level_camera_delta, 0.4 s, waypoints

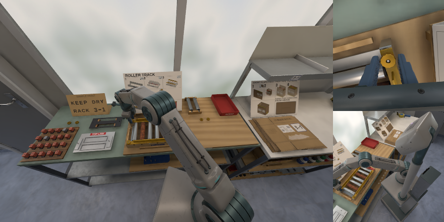R -252 641 492, 0 100 -1, 10 1 100, 31. Base. Head 18 48. Camera 732, 0 74 67, 100 0 0

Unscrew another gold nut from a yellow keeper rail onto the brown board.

R500500500501492500488
